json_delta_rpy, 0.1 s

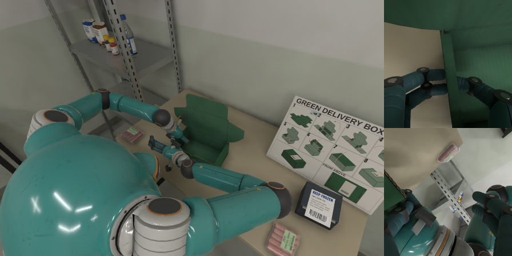R 343 139 911, 26 95 -18, -77 31 56, 93, tips 0 -64 144, 12 46 147, -12 46 147. L 464 129 813, 39 -2 -92, -5 -100 0, 5, tips 0 14 130, 12 -10 130, -12 -7 130. Base. Camera -14 -390 1573, 53 49 -70, 63 -78 -7

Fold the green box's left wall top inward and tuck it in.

{"right": {"position": {"x": -4.9, "y": -16.9, "z": 2.8}, "rotation": {"roll": -1.0, "pitch": -0.7, "yaw": 0.3}, "grip": 0.81, "thumb": {"thumb_x": 0.0, "thumb_y": 2.8, "thumb_z": 0.6}}, "left": {"position": {"x": -0.1, "y": 0.2, "z": 0.6}, "rotation": {"roll": -0.1, "pitch": 0.1, "yaw": 0.0}, "grip": 0.00, "middle": {"middle_x": 0.0, "middle_y": -1.5, "middle_z": 1.8}}}
